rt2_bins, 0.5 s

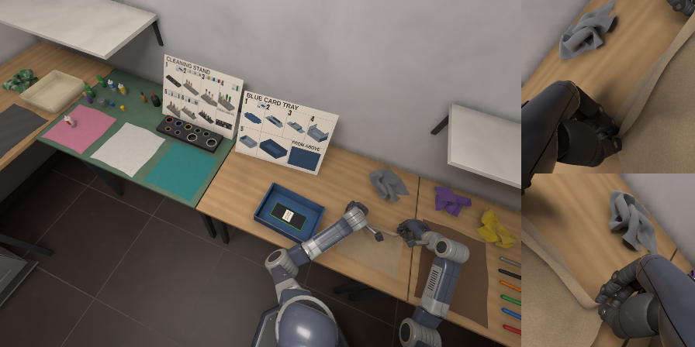R 566 -148 36, -2 0 -100, 95 32 -2, 0, tips 16 48 121, 24 57 125, 4 55 124, -12 52 121, -27 53 109. L 560 49 16, 0 0 -100, -93 37 0, 0, tips 15 -37 125, 20 -51 126, 4 -49 126, -13 -47 121, -28 -49 109. Base. Camera 61 334 1004, 48 15 -86, 37 -93 5

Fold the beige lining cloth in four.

0 117 127 145 127 121 128 255 127 122 132 128 131 129 128 128 129 128 127 128 128 127 128 121 130 148 128 122 128 255 128 123 125 128 131 126 128 129 127 128 128 128 128 128 128 128 128 128
